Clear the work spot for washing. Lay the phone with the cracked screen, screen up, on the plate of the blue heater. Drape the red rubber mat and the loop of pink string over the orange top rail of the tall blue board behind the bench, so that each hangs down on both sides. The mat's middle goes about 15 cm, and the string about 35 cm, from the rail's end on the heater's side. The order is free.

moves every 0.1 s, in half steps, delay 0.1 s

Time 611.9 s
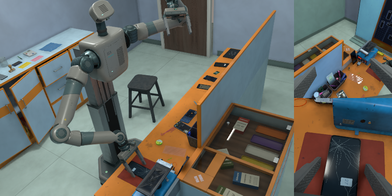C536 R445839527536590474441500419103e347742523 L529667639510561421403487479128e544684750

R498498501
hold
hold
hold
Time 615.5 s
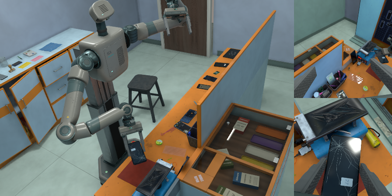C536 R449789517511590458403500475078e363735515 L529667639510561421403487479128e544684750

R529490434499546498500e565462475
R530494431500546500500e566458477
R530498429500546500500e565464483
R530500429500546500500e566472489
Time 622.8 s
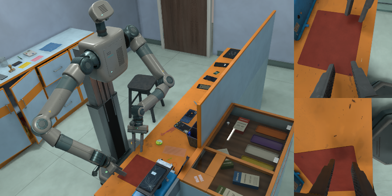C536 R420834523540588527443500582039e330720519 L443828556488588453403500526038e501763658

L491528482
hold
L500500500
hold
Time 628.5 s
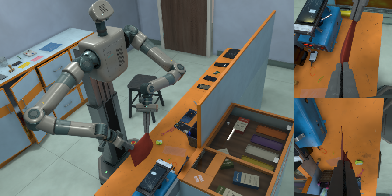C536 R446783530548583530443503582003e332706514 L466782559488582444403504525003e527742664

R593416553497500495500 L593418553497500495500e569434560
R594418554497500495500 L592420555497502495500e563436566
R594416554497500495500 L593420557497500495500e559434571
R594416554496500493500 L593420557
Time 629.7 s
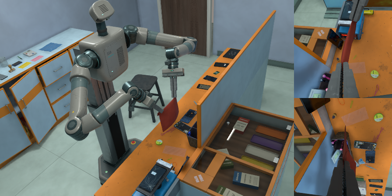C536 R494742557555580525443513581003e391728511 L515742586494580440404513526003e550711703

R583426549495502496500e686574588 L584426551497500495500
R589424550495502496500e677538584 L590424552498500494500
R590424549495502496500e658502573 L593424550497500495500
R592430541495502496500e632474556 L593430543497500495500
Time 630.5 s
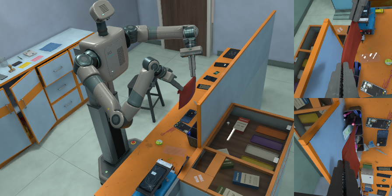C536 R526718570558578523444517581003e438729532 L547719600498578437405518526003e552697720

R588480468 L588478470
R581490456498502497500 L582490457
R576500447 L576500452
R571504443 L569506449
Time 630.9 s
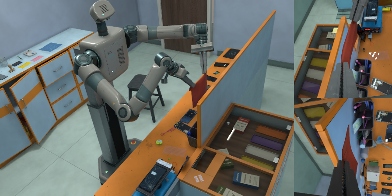C536 R540715566558578522444518581003e444723534 L561715595498578438405518526003e552696715

R566508447 L566510451498498497500
R557516452 L558516456
R545530459 L547528466
R535538469 L533536474
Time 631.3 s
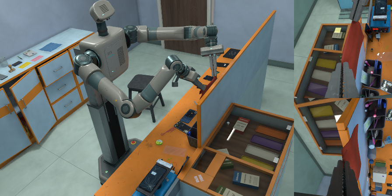C536 R553718557558578522444518581003e449719536 L574718586498578437405519526003e553696704

R521540477 L523540483
R510530486 L511532491
R503516493
R498506497
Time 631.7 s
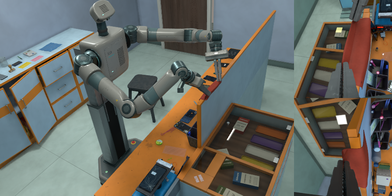C536 R558724554559578522445519581003e448721536 L579725583499577437405519525003e552699702

hold
L498498501
hold
hold
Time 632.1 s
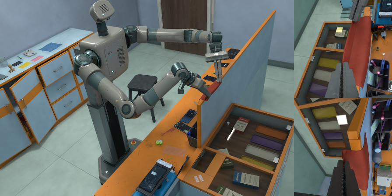C536 R558725554559578522445519581003e448721536 L579725583499577437405519525003e552699702

hold
hold
hold
hold
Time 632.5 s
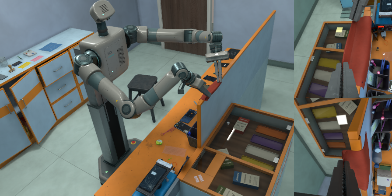C536 R558725553559578522445519581003e448721536 L579725583499577437405519525003e552699702

R496496498499500498519 L497496502502500499519
hold
hold
R497498502500500500500
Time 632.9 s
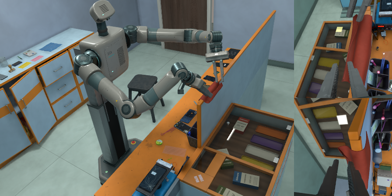C536 R558725553559577521445520581022e448721536 L579725583499578437405519525022e552699702

R494490502 L496490500
R487472501 L495474508
R471454502 L488456522
R443446515 L470444543e503474538
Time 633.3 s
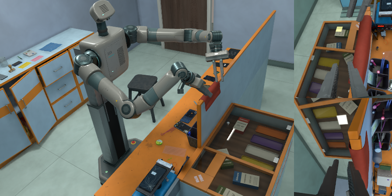C536 R557723553559578521445520581022e448720536 L579724583499578437405519526022e552698702

R414452529500498500503 L449450561
R389470542 L426466578
R374492544501496502508 L411492587501502502500
R367514537505492504500 L405516589502504503500
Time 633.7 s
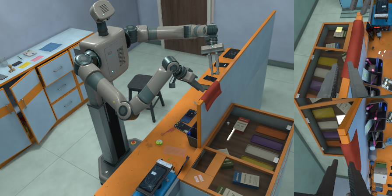C536 R542715558560577521445520581033e441723531 L570715594500578437405520525022e552695716

R363528523507486507513e427554475 L404536587505508504500
R362538507510482508500e412546466 L406552583508512505500
R361544498511480510514e391532451 L409566577509512506500
R360548492511478510500e374518443 L412578570511514507500
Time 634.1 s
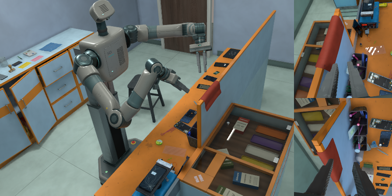C536 R520720562556578528439516577059e425731524 L554722610496579439406518530022e550698731

R359548490511478510513e361506441 L414590559511514507500
R360546489511478510500e365510455 L420598549510514505500
R363546490511478510512 L426608537509512506497
R369544491511478510500 L433614526509512506500
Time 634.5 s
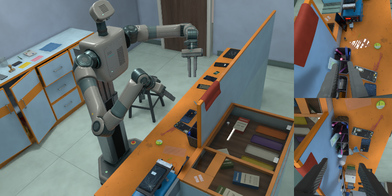C536 R496728560547579539429508570084e402733516 L540737619489583445408513538021e546705740

R381542492508480509505 L440618517508510505500
R406532493507484507500 L443622510508510505500
R433522495506488506500 L445622507508510505500e487554491
R464510499 L448622504508510505500e489552486
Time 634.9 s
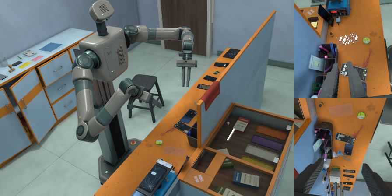C536 R477735558539579547422502562090e385736514 L530758622483585449410508544019e544714740

L450622503507508503497
L450622503507508503500
R498500501 L450622503507508503500
L452618502507508503500
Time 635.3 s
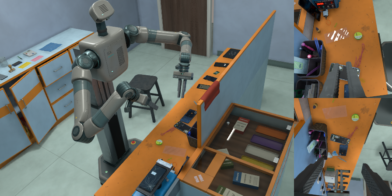C536 R474736558537579549420500561090e383736514 L521780623478586454413504549016e541724738

L453618501506508501500
L460616500504506502500
L465612496504506502497
L472610494503504501497e480550472
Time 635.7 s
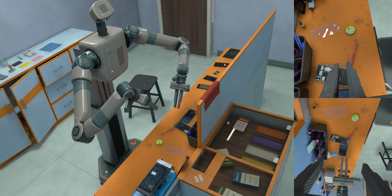C536 R474736558537579549420500561090e383736514 L514801622475587458415501553015e537735734

L477606491
L483604487
L487594487
L491576489
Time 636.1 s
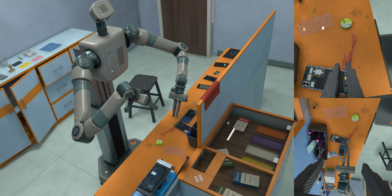C536 R474736558537579549420500561090e383736514 L510820620474588459416500554013e533743730

L494552494
L496528498
hold
L498500501
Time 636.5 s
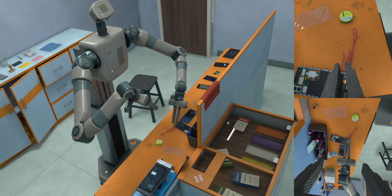C536 R474736558537579549420500561090e383736514 L509829619474588459416500554013e531747728

hold
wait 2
L488506489
L477516475
L465526460500502500500
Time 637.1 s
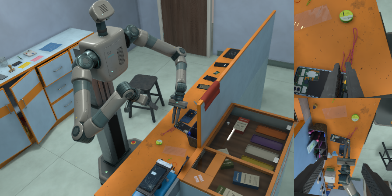C536 R474736558537579549420500561090e383736514 L509829618474588459416500554013e531747728

L462532455
L464532459500502500500
L471532466500502500500
L482528478
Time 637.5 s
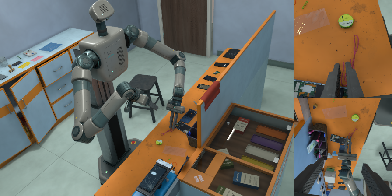C536 R474736558537579549420500561090e383736514 L502835610473588460416500555013e528754718

L488526489
L495516496
L497508499
hold
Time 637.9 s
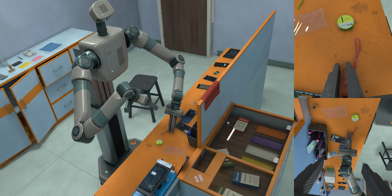C536 R474736558537579549420500561090e383736514 L500839608473588460417500555013e526755716

L498502501500500500487
L498502501
hold
hold
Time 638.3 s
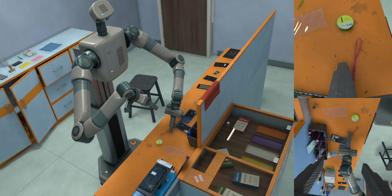C536 R474736558537579549420500561090e383736514 L500839608473588460417499556000e526756716

L500500500
L500482500
L500456500
L500420500
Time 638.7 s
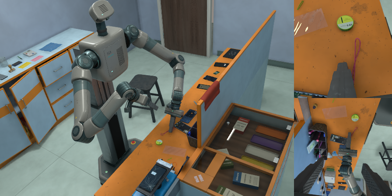C536 R474736558537579549420500561090e383736514 L500837608473588460417499555000e527755716

L501390502e534454509
L502372503499496498500e538448511
L504366507497492499500e537446514
L508364509497486499500
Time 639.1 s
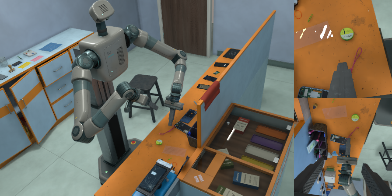C536 R474736558537579549420500561090e383736514 L501820608474588459416500554000e531749718

L515362509496480500500
L519364512496474500500
L521364515493470500500
L525364517493466500500
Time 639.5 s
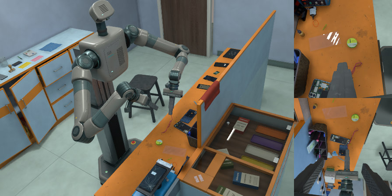C536 R474736558537579549420500561090e383736514 L504793610481586453409502541000e537739724

L529366520493464500500
L531366518493462500500e523448518
L532368520492460498500e524446511
L529372520492460498500
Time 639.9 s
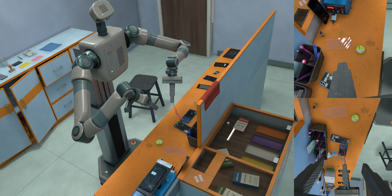C536 R474736558537579549420500561090e383736514 L509770613493584446402504519000e541730728

L526380519493464500500
L521402515494470499500
L515428512497478499500
L507460507497488499500
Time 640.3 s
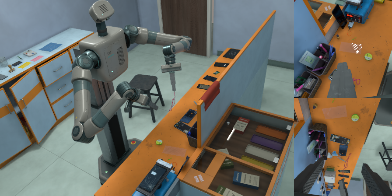C536 R474736558537579549420500561090e383736514 L514752616505582443400505499000e544723727

hold
hold
hold
hold
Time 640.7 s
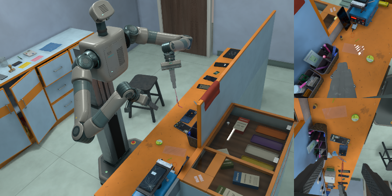C536 R474736558537579549420500561090e383736514 L514750616506582442400505497000e545722727

hold
hold
hold
hold
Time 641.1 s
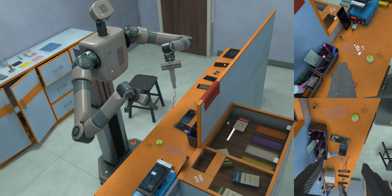C536 R474736558537579549420500561090e383736514 L514750616506582442400505497000e545722727

hold
hold
hold
hold
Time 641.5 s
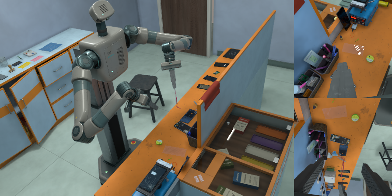C536 R474736558537579549420500561090e383736514 L514750616506582442400505497000e545722727

hold
hold
hold
hold
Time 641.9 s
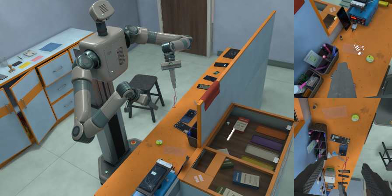C536 R474736558537579549420500561090e383736514 L514750616506582442400505497000e545722727

hold
hold
hold
hold
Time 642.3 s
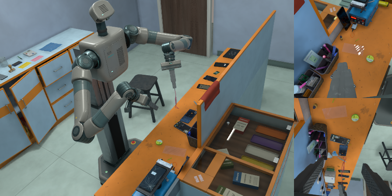C536 R474736558537579549420500561090e383736514 L514750616506582442400505497000e545722727

hold
hold
hold
hold
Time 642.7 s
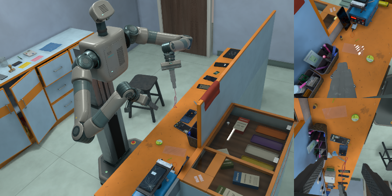C536 R474736558537579549420500561090e383736514 L514750616506582442400505497000e545722727

hold
hold
hold
hold
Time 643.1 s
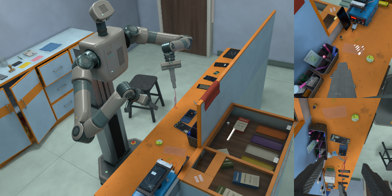C536 R474736558537579549420500561090e383736514 L514750616506582442400505497000e545722727

hold
hold
hold
hold
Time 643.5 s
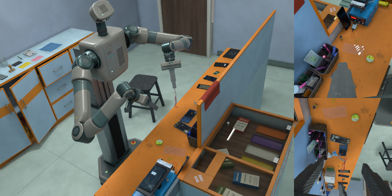C536 R474736558537579549420500561090e383736514 L514750616506582442400505497000e545722727

hold
hold
hold
hold
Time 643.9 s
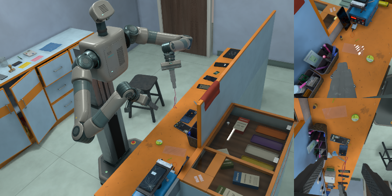C536 R474736558537579549420500561090e383736514 L514750616506582442400505497000e545722727

hold
hold
hold
hold
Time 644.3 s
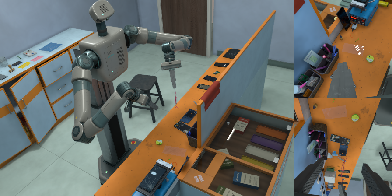C536 R474736558537579549420500561090e383736514 L514750616506582442400505497000e545722727

hold
hold
hold
hold
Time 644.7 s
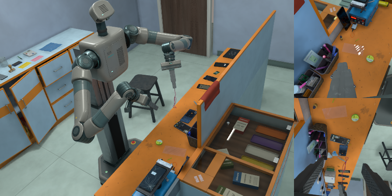C536 R474736558537579549420500561090e383736514 L514750616506582442400505497000e545722727

hold
hold
hold
hold
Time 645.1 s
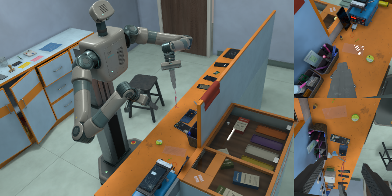C536 R474736558537579549420500561090e383736514 L514750616506582442400505497000e545722727

hold
hold
hold
hold
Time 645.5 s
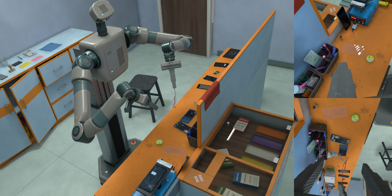C536 R474736558537579549420500561090e383736514 L514750616506582442400505497000e545722727

hold
hold
hold
hold
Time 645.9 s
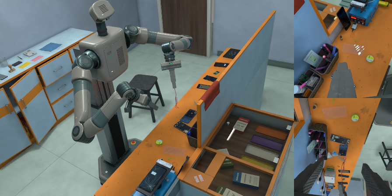C536 R474736558537579549420500561090e383736514 L514750616506582442400505497000e545722727

hold
hold
hold
hold
